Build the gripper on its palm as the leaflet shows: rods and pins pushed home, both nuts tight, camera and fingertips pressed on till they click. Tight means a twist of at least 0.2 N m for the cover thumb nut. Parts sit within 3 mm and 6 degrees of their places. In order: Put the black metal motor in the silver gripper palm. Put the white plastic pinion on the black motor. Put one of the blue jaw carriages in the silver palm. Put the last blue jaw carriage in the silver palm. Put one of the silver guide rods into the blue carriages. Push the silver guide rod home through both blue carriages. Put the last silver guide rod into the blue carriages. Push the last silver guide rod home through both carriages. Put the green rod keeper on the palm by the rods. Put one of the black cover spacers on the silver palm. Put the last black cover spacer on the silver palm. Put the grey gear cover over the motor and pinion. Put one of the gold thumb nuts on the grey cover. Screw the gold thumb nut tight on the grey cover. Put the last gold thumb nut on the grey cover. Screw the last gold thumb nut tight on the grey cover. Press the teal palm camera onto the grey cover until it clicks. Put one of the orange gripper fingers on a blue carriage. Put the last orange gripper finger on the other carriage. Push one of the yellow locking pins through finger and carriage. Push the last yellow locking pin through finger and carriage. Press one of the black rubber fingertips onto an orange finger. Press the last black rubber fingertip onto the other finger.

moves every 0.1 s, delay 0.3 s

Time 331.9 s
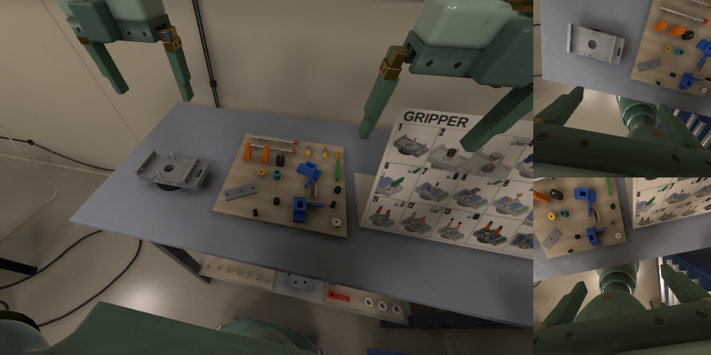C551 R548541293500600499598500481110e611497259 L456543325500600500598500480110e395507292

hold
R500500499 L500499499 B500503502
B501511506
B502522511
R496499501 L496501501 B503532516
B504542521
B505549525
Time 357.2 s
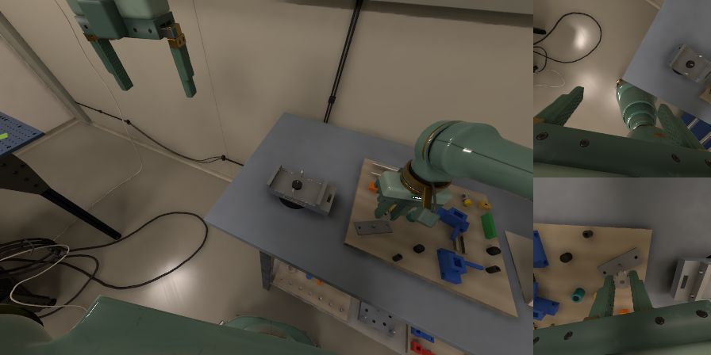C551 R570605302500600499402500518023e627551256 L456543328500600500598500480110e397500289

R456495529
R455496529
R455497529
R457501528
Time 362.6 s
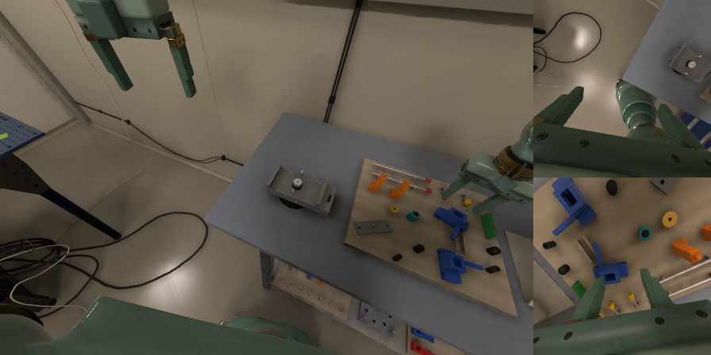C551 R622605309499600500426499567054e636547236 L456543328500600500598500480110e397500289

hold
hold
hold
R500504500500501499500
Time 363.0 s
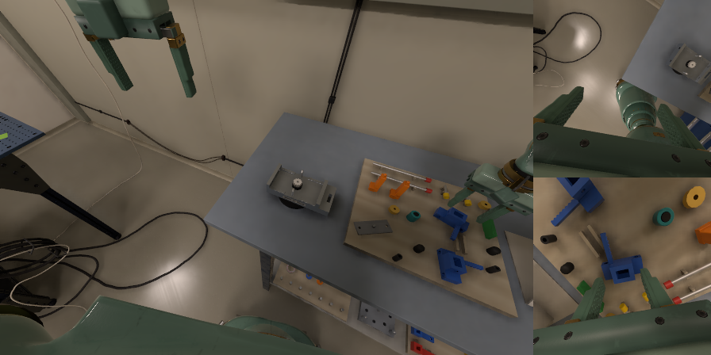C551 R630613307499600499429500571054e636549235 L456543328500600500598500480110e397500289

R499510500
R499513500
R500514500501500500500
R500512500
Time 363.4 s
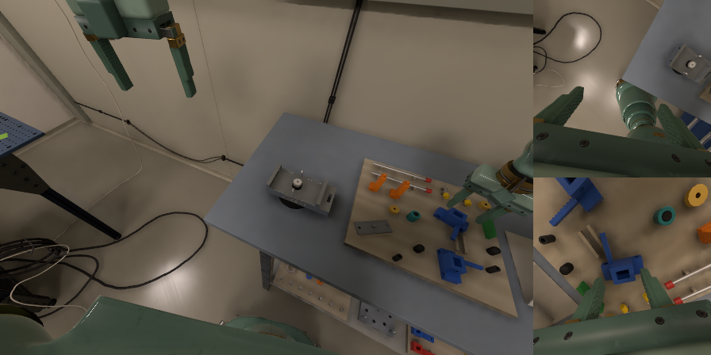C551 R630614307500600500430500571054e636549235 L456543328500600500598500480110e397500289

R500509500
R499504500
hold
hold
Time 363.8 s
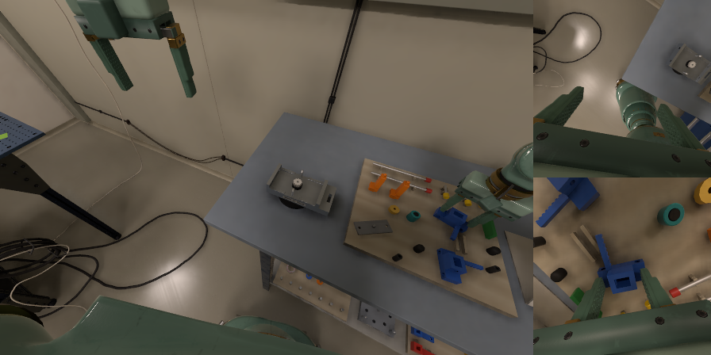C551 R630620307500600500430500571054e636551235 L456543328500600500598500480110e397500289

R500499499500500500460
R500500499500500500460
R500500500500500500464
hold
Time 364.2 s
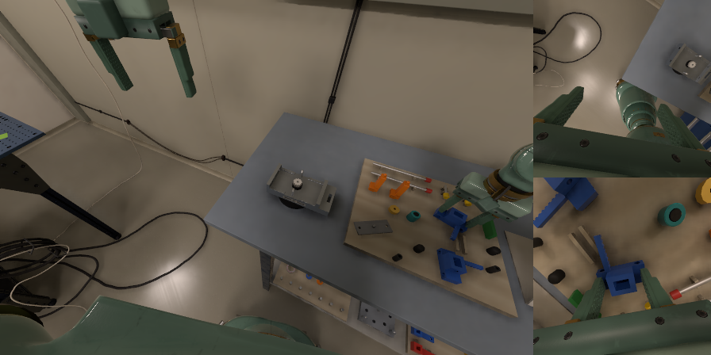C551 R630620307500600500430500571054e636552235 L456543328500600500598500480110e397500289

R500499500
R500494500
R500488499
R500484499
R500484499
R500489500
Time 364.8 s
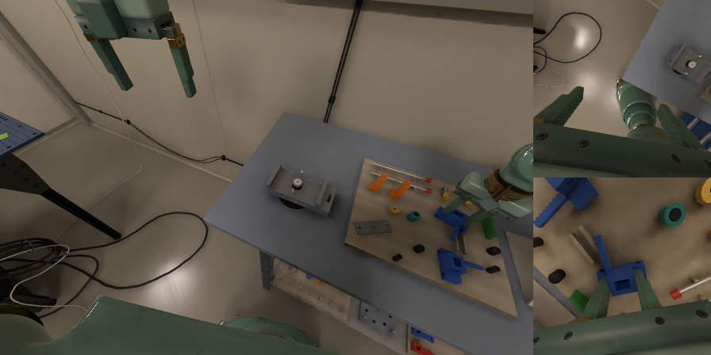C551 R630619307500600500430500571036e636552235 L456543328500600500598500480110e397500289

hold
hold
hold
R496493499500502500500
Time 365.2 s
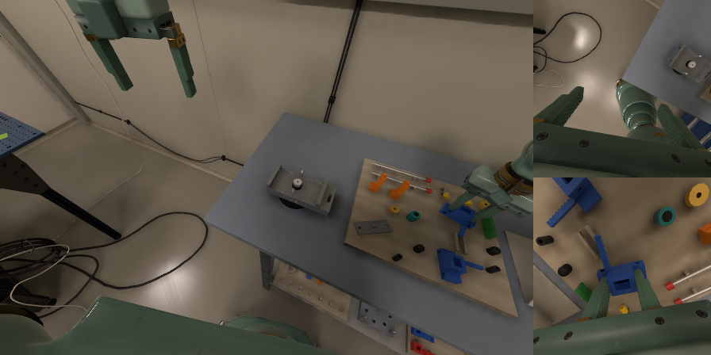C551 R630614307500600500430500571036e636550235 L456543328500600500598500480110e397500289

R491487499500505500500
R479483498500510500500
R465483498500514500500
R455486498500516500500
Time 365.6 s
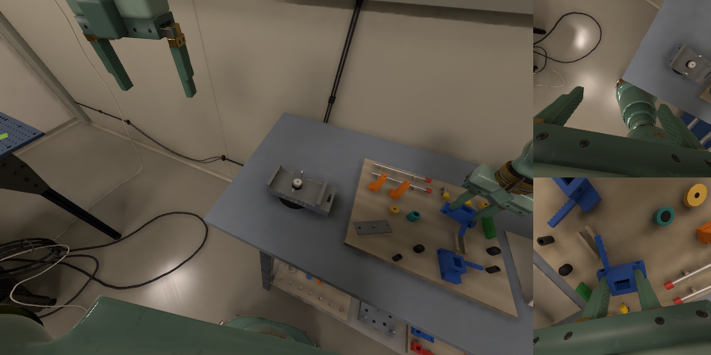C551 R629613307500600500431500572036e636549235 L456543328500600500598500480110e397500289

R450489498499517500500e497493513
R448491497499518500500
R447492498500518501500
R447493501500517501500
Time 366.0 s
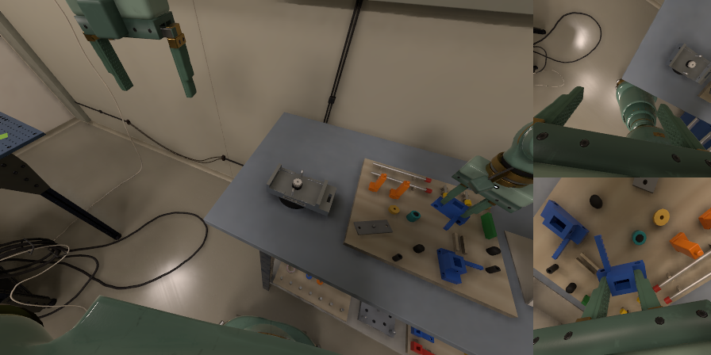C551 R616606306501600501446500584036e636547236 L456543328500600500598500480110e397500289

R447494504500517501500
R447495507500518500500
R448495509500518500500
R449495513500518501500
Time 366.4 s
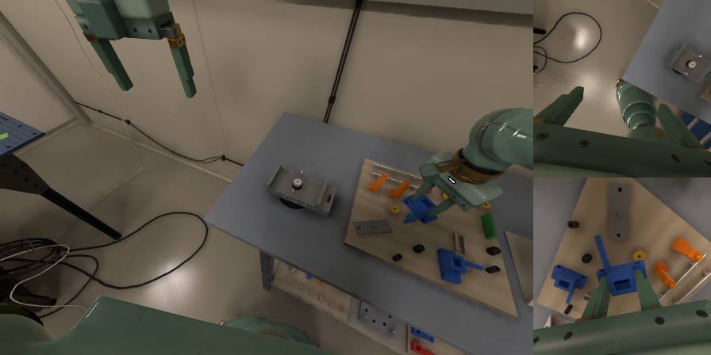C551 R594603306501600500469500595036e633545245 L456543328500600500598500480110e397500289

R450495516500518501500
R451495519500518501500
R452497521500517500500
R453498522501517500500
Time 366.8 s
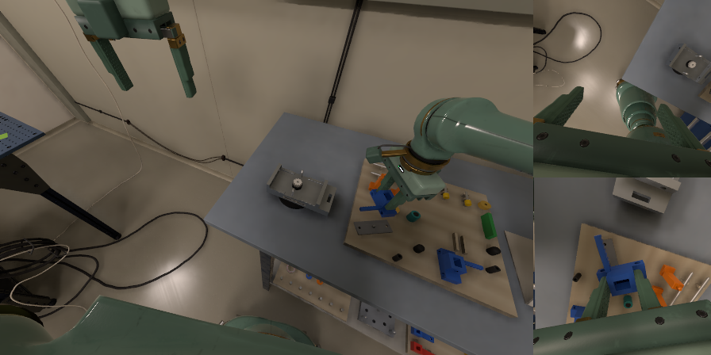C551 R572601310501600499495501600036e625544261 L456543328500600500598500480110e397500289

R454500522501518501500
R459504520501517501500
R465508517501515500500
R478511512501511500500
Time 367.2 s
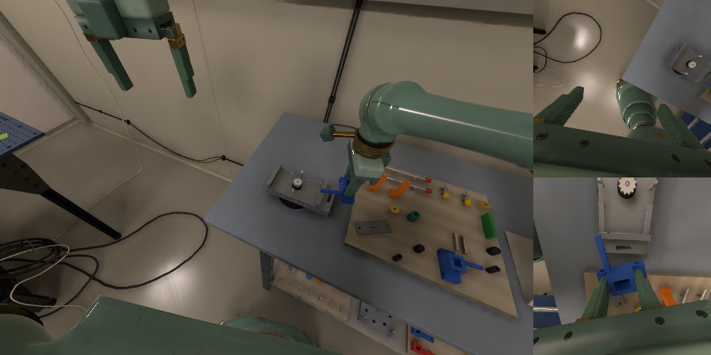C551 R551600319501600499521501598036e609541277 L456543328500600500598500480110e397500289

R489514506501507501500
R497514501
R500511500
R500506499
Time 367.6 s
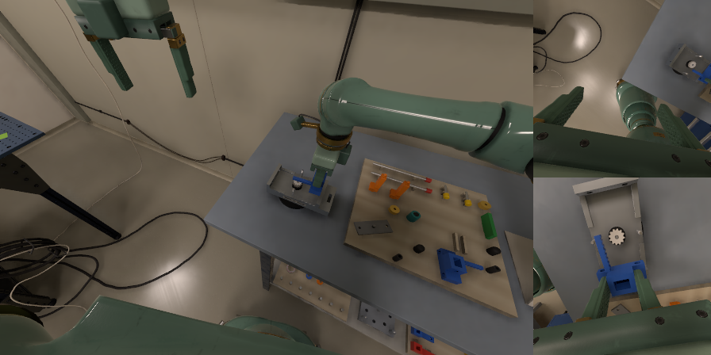C551 R537603326501600499542501591036e596541285 L456543328500600500598500480110e397500289

R500502499
hold
hold
hold
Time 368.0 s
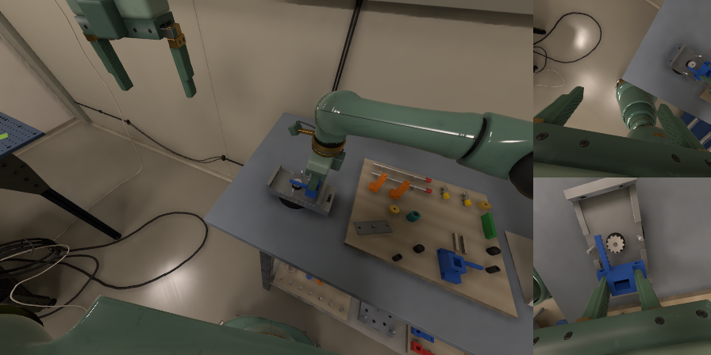C551 R536608327500600499544500590036e595544285 L456543328500600500598500480110e397500289

R500502500501500499500
R500505500502500499500
R500507500503500499500
R501507500503500499500
R501506500
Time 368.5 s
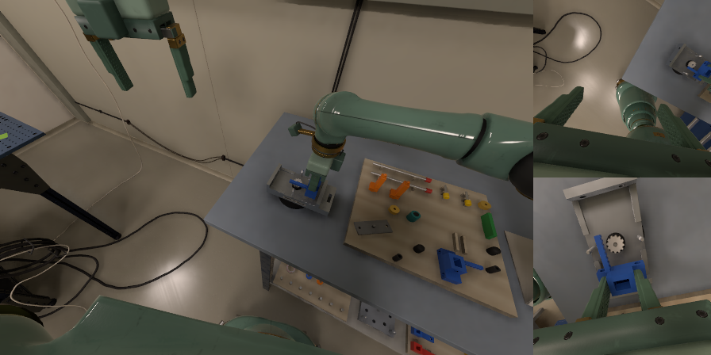C551 R536609326501600500544500590036e595545285 L456543328500600500598500480110e397500289

R501504499
R500502498
R499501498
R499501499498500501500
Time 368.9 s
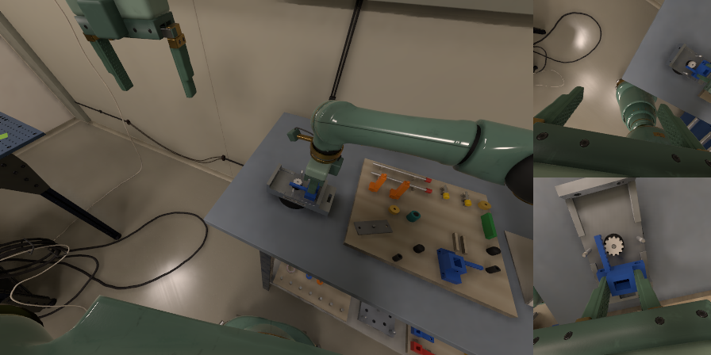C551 R536612327502600503544496590036e595546285 L456543328500600500598500480110e397500289

R500501500496500502500
R500502500
R500502500499500500500
hold
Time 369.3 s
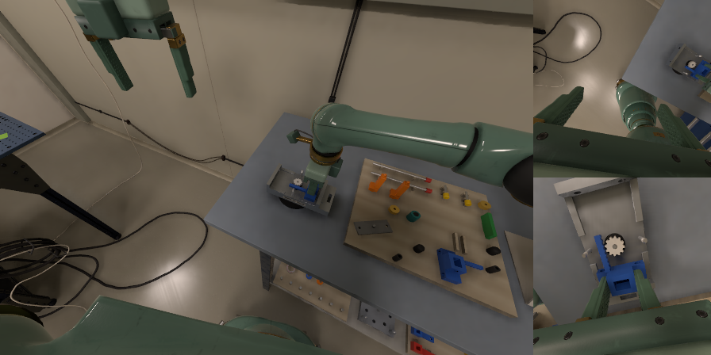C551 R536613326502600502544497590036e595547285 L456543328500600500598500480110e397500289

hold
hold
hold
R501500500500500500515
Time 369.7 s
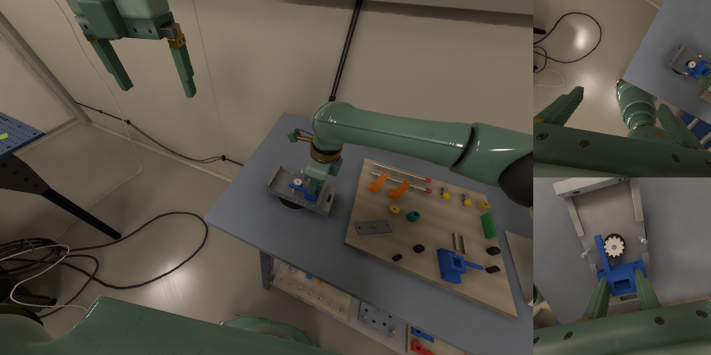C551 R536613327500600499544501590036e594548285 L456543328500600500598500480110e397500289

R501500500500500500507
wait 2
R500498499
R500492499
R501484499
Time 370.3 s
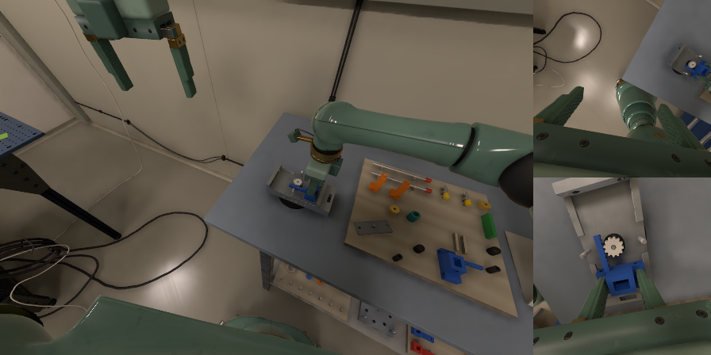C551 R536613327500600499544501590043e594548285 L456543328500600500598500480110e397500289

R505478496
R511477491
R525482483500499500500
R537489476500498500511
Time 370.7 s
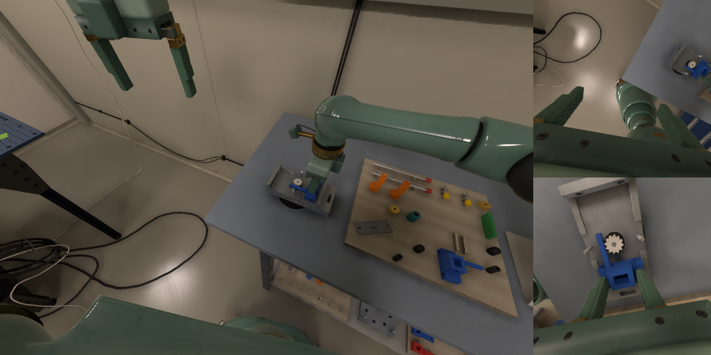C551 R536610326500600499544501590043e595546285 L456543328500600500598500480110e397500289

R543494471
R544497469499499500500
R544499469499498500500
R545501470
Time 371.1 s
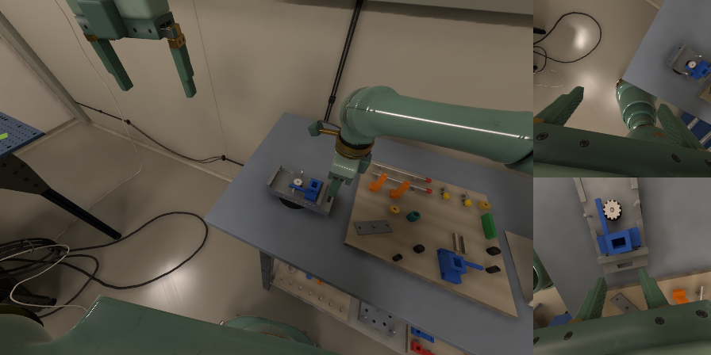C551 R548602319500600500543500591054e606541279 L456543328500600500598500480110e397500289

R545501470499499500500
R545501469499498500500
R545501469
R545502469
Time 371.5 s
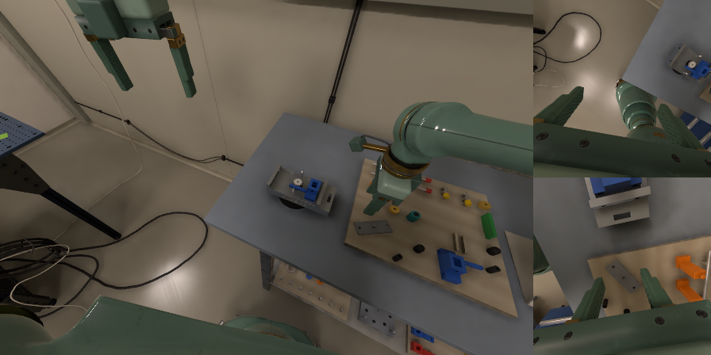C551 R565602307500600500541500591054e623540264 L456543328500600500598500480110e397500289

R545502470499499499500
R545502470499498500500
R544504470499498500500
R543507470500498500500
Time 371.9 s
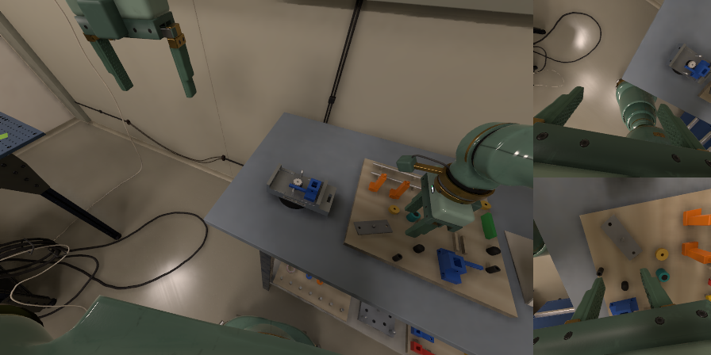C551 R584602295499600500539500592054e635541243 L456543328500600500598500480110e397500289

R538512474
R530516480500499499500
R517518489
R506517496
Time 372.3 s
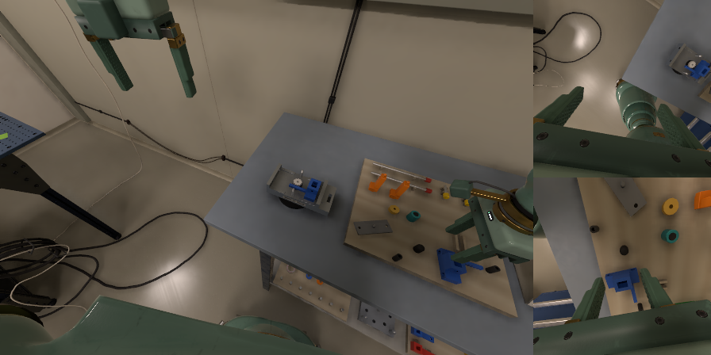C551 R604605281499600500536500593054e640540220 L456543328500600500598500480110e397500289

R501510499
hold
R499499500500500500500
hold
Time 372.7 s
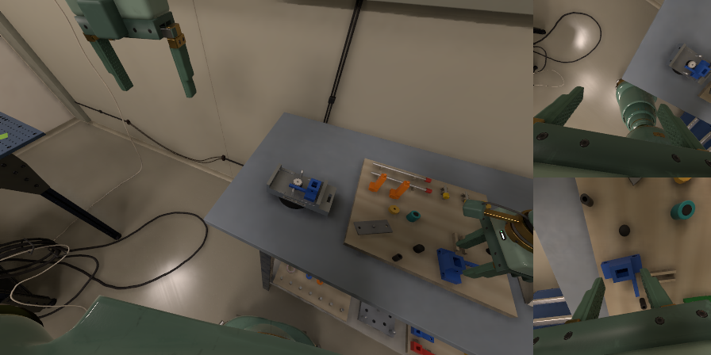C551 R611612277500600500536500593054e640541212 L456543328500600500598500480110e397500289

R500500500
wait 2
R500504499
R500509500
R500513500
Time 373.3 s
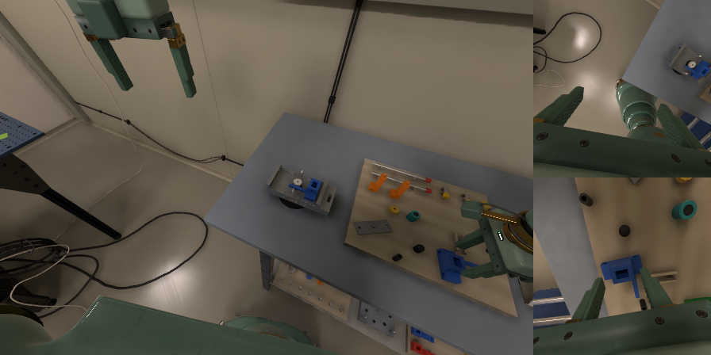C551 R610612277500600500535500593054e640541213 L456543328500600500598500480110e397500289

R500515500
R500513500
R499509499
R500504499500500500500
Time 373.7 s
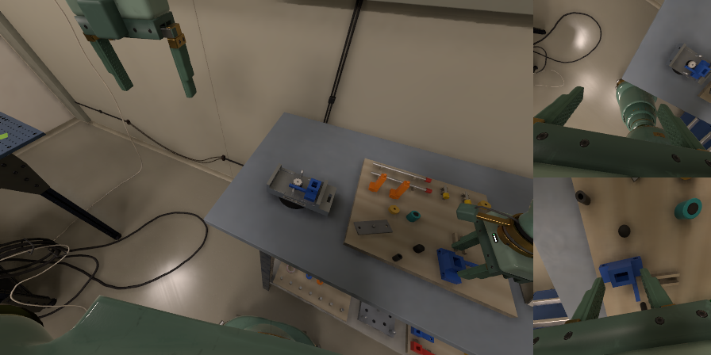C551 R611615277500600500536500593054e640542213 L456543328500600500598500480110e397500289

R500501500
hold
R500499500500500500460
R500499499500500500460
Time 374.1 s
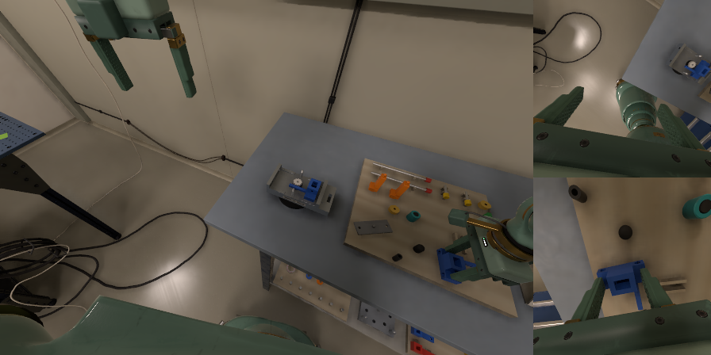C551 R610620277500600499536501593054e640543214 L456543328500600500598500480110e397500289

R500500499500500500460
R500500499500500500490
R500499500500500500490
R500494500500500500490
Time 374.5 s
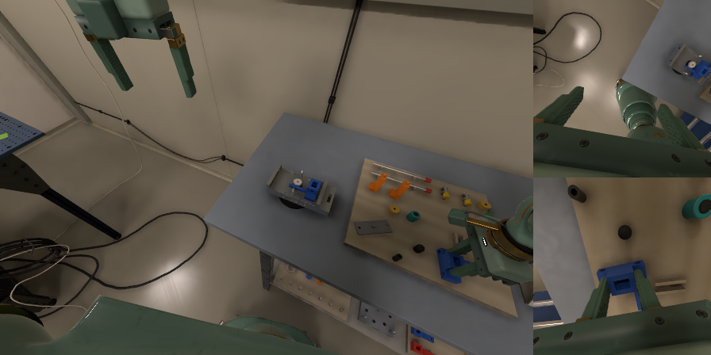C551 R611620277500600499535501593036e640543215 L456543328500600500598500480110e397500289

R500488500
R499484499
R499484499
R500490500
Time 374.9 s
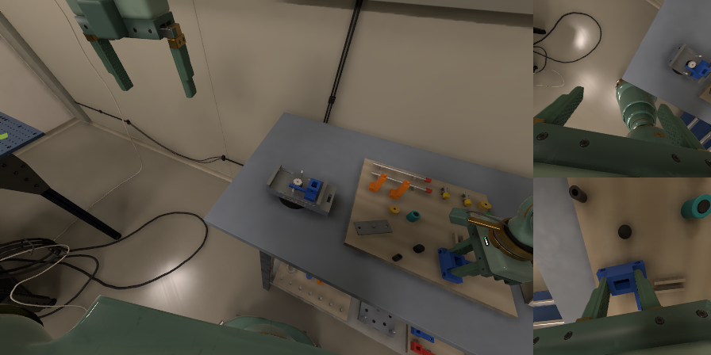C551 R611618277499600499535501593036e640543214 L456543328500600500598500480110e397500289

hold
hold
hold
R496493501
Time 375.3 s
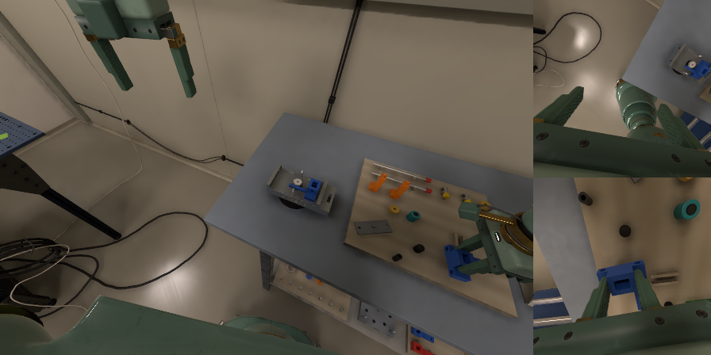C551 R610614277499600499535501594036e640541213 L456543328500600500598500480110e397500289

R491486505500501500500
R479483513
R467484521500501500500
R458486526e495500547
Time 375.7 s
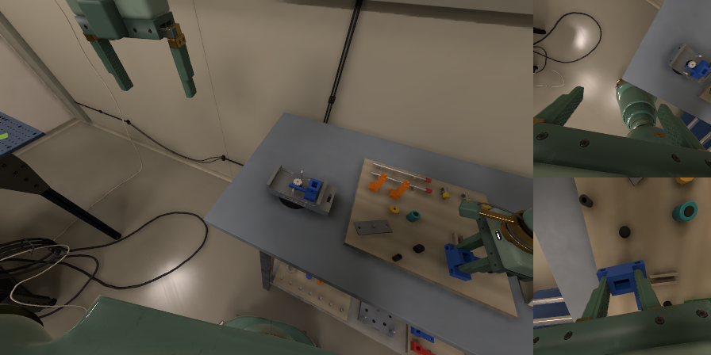C551 R610613277500600499535501594036e640541213 L456543328500600500598500480110e397500289

R456489527500501500500e492498550
R454491528
R454493528500501501500
R455493528
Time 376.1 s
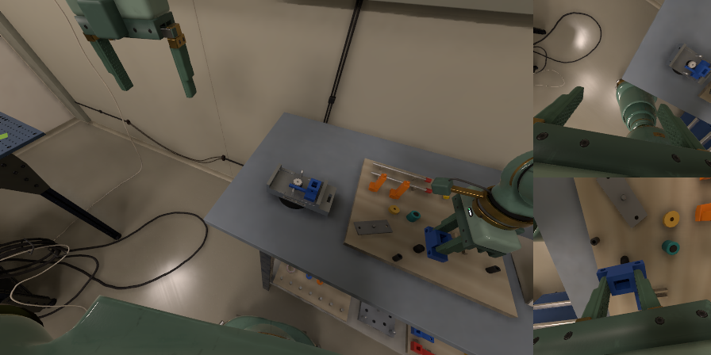C551 R595605287500600499537501593036e639542226 L456543328500600500598500480110e397500289

R455493528501501500500
R455493527501501500500
R454493528
R455494528500501501500
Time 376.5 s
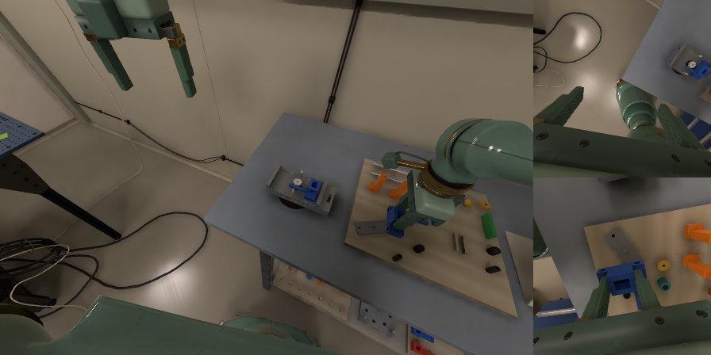C551 R576603299500600498538502592036e632541249 L456543328500600500598500480110e397500289

R455494528
R455493528501502501500
R455493528
R454494528501501500500
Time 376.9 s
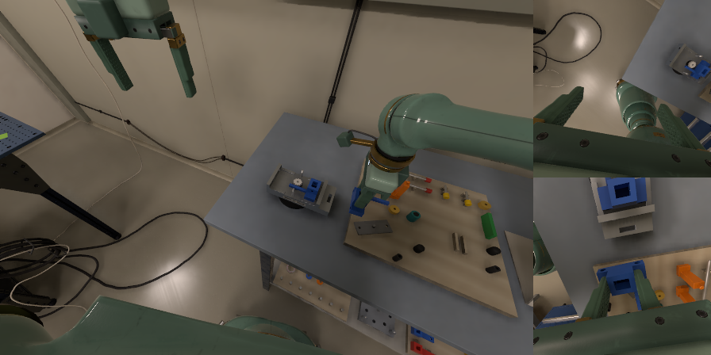C551 R557600311500600498540502592036e618539269 L456543328500600500598500480110e397500289

R454494528501501500500
R454496529
R455500529501501501500
R459508526
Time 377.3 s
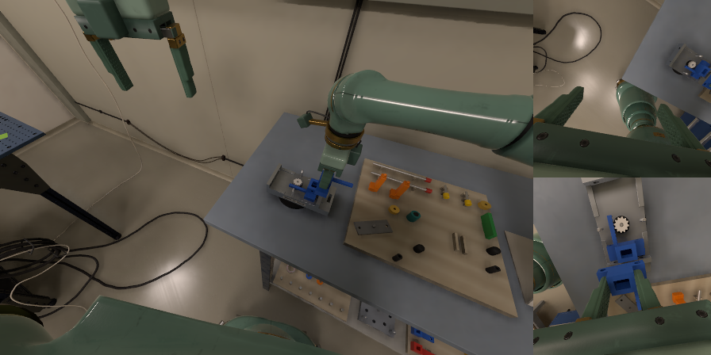C551 R537598323500600498542501591036e600537283 L456543328500600500598500480110e397500289

R465515522501501501500
R478519515
R491519507
R499516502
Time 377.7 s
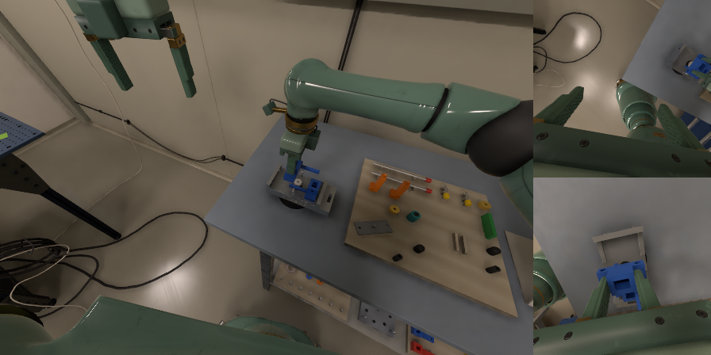C551 R519599334500600498543502590036e579538291 L456543328500600500598500480110e397500289

R502512500501501500500
R501507500
hold
hold
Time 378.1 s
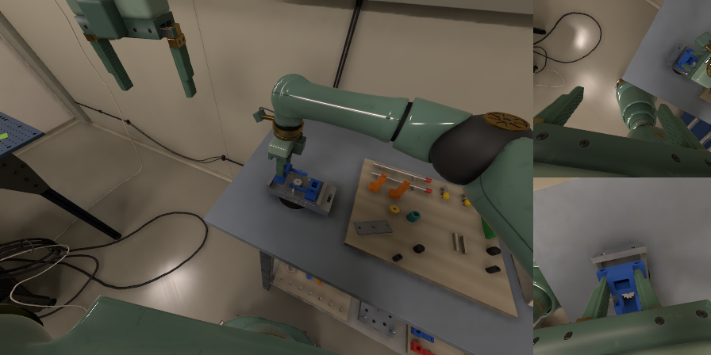C551 R514607337499600499543501590036e571544292 L456543328500600500598500480110e397500289

hold
R501503499499499501500
R501506499498499501500
R500508500497500501500
R500507500498500501500
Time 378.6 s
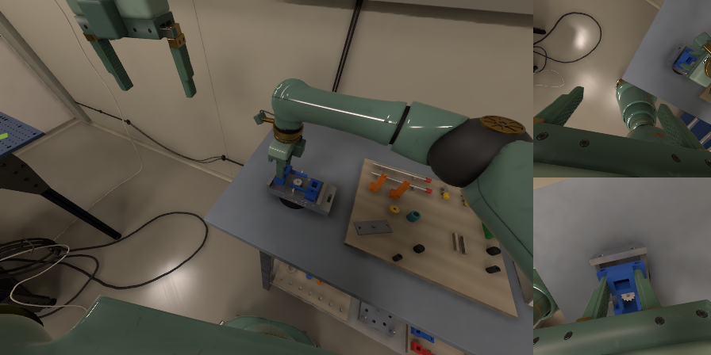C551 R515608337499600499544501590036e571545292 L456543328500600500598500480110e397500289

R500506499499500501500
R500504499
R500502500
R501501501
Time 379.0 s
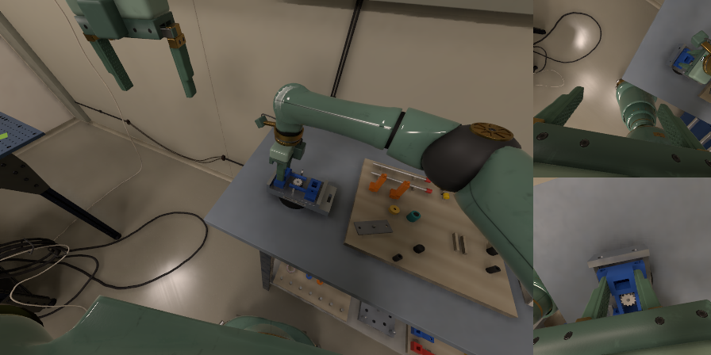C551 R515611337498600496543505590036e570547292 L456543328500600500598500480110e397500289

R500501500502500499500
R500501500504500498500
R500502500504500499500
R500503499
